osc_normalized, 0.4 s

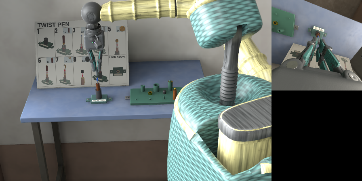R 776 150 163, -1 0 -100, 38 93 0, 9. Camera -835 635 1049, 79 -32 -52, -39 -92 -3

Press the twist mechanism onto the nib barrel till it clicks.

[-0.003, 0.000, -0.040, 0.000, 0.000, 0.000, 1.00]
